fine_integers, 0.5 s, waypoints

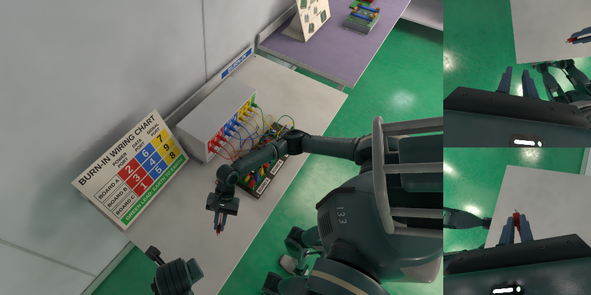R 409 156 127, -20 56 -80, 93 36 1, 13. L 381 380 292, 8 -3 -100, -38 -92 0, 22. Base. Camera 251 398 1055, 30 -48 -82, -84 -54 1
40929,15611,12748,-14541,-21299,-4958,1292,38053,38009,29232,30654,-6080,1299,2194,0,0,0

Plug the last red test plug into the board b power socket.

45178,3435,23784,-12908,-24876,-2564,0,38053,38020,29238,30659,-6078,1298,2194,8,1,1
